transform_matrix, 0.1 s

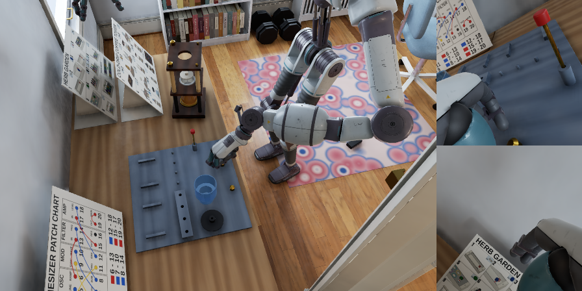R 817 -219 462, 0 0 -100, 100 0 0, 119, tips 21 -14 152, 30 130 154, 6 130 155. L 563 322 28, 4 1 -100, -99 -16 -4, 16, tips 24 -32 133, 26 -84 135, 9 -54 92. Base. Camera 881 1011 1162, -24 -55 -80, -91 41 -1
right matrix: -0.001 1.000 -0.001 0.817 1.000 0.001 -0.004 -0.219 -0.004 -0.001 -1.000 0.462; gripper: 0.119; thumb: 0.021 -0.014 0.152; index: 0.030 0.130 0.154; middle: 0.006 0.130 0.155
left matrix: 0.161 -0.986 0.039 0.563 -0.987 -0.161 0.007 0.322 0.000 -0.040 -0.999 0.028; gripper: 0.016; thumb: 0.024 -0.032 0.133; index: 0.026 -0.084 0.135; middle: 0.009 -0.054 0.092
base: 0.000 0.000 0.000

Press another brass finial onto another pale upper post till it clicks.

right matrix: -0.001 1.000 0.000 0.817 1.000 0.001 -0.004 -0.219 -0.004 0.000 -1.000 0.462
left matrix: 0.161 -0.986 0.043 0.564 -0.987 -0.161 0.007 0.321 0.000 -0.043 -0.999 0.014; gripper: 0.013; thumb: 0.024 -0.036 0.133; index: 0.026 -0.080 0.135; middle: 0.009 -0.054 0.093
